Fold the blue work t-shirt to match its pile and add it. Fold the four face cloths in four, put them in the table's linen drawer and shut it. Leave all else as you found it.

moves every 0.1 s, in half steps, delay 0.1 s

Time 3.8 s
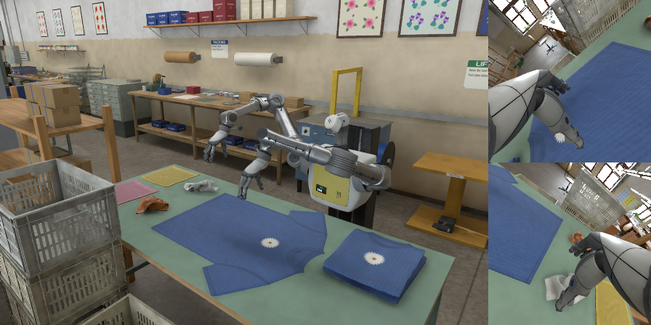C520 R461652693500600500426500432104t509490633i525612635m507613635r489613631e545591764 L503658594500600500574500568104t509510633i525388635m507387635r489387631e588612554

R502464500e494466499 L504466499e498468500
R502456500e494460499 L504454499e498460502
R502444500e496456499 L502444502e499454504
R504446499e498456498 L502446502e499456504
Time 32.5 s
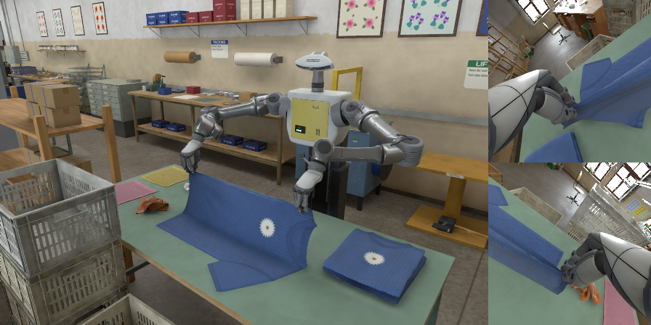C520 R432649635500600500434500425000t516538635i525552635m506553636r489551632e449605745 L547649534500600500566500575001t517461635i525445636m508443636r489448632e654604565

R471466467t504534485 L473466465t504465484
R475472471t504534485 L475472471t504465484
R478476474t504534485 L479476476t504465484
R486484483t504534485 L486484483t504465484
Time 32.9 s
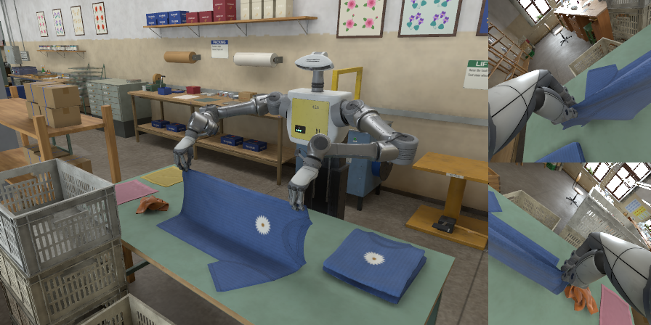C520 R427643628500600500434500425000t516538635i525552635m506553636r489551632e448601737 L542644528500600501565500576001t517461635i525445636m508443636r489448632e647601563

R489488491t504534485 L491488489t504465484
Rt504534485 Lt504465484
R500496500t504534485 Lt504465484
Rt504534485 Lt504465484
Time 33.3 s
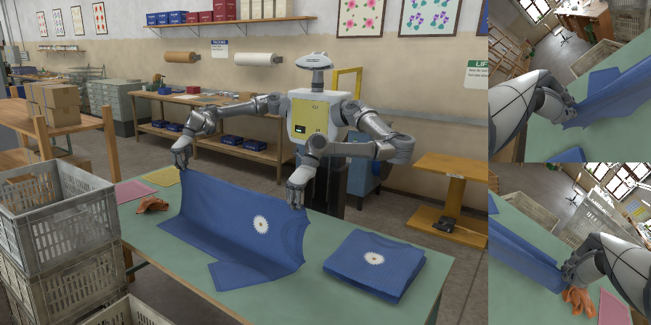C520 R424641626500600500434500425000t516538635i525552635m506553636r489551632e448600734 L539641525500600500565500576001t517461635i525445636m508443636r489448632e644601562

Rt504534485 Lt504465484
Rt504534485 Lt504465484
Rt504534485 Lt504465484
Rt504534485 Lt504465484
